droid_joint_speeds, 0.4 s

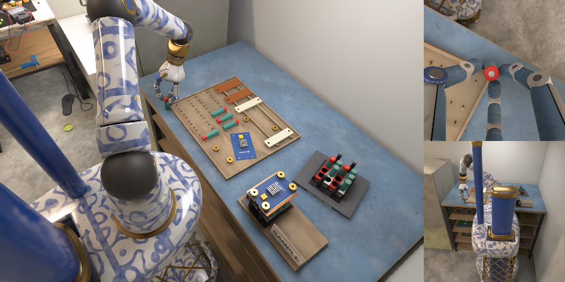R joints -66 49 -31 90 39 69 -66, 340 367 905, -35 0 -94, 9 100 -3, 23, tips 0 -27 147, 11 8 147, -15 9 145. Torso joints 568. Base. Camera 16 -317 1597, 38 48 -79, 79 -61 2

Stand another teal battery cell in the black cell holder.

[-0.61, -0.33, -0.30, 0.59, -0.18, -0.84, 0.21, 0.84, 0.000, 0.016, -0.001, -0.001, -0.005, 0.000, 0.002, -0.002, 0.002, 0.001, 0.000, 0.000, 0.000]
